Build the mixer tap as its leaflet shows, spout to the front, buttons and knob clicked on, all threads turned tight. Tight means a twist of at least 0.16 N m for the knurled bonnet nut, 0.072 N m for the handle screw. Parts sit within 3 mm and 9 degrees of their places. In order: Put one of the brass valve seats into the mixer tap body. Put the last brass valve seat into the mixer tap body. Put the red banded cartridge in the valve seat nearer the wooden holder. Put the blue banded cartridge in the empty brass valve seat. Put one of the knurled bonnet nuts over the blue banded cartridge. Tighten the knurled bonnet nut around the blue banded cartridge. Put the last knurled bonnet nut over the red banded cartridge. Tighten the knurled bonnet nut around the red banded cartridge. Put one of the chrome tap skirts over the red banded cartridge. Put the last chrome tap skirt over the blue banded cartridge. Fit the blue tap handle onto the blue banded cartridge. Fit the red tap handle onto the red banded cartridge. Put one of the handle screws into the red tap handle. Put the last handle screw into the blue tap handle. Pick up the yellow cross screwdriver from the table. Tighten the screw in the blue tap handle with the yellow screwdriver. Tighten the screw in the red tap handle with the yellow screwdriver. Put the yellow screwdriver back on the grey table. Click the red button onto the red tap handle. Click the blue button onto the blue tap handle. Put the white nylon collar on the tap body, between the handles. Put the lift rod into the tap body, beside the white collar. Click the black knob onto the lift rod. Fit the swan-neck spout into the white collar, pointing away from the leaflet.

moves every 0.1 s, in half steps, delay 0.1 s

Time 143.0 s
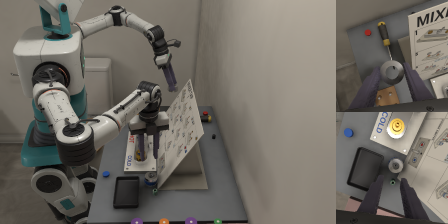C533 R484678447500600500596500529036e445612383 L507663557534594495483501401050e437597619

L450490404498518502500e524484464
L450494404498518502500e528490458
L452498404500518500500e532494450
L454500402500518500500e532494446
L454504402498518500500
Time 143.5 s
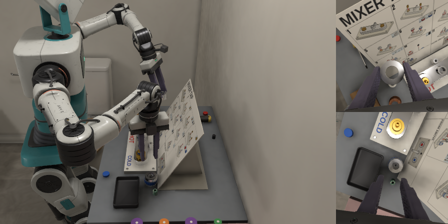C533 R484678447500600500596500529036e445612383 L493660531532594489466501406050e444592608

L454506402498520500500
L456510402500520500500
L458512402500518500500
L458516402498520500500
L460522404498522500500
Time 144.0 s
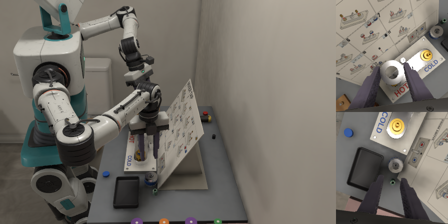C533 R484678447500600500596500529036e445612383 L481663504530594484450501413050e452591589

L466534406498522500500
L474544412498520500500
L488556430498518500500
L502564454500514500500
L508556474
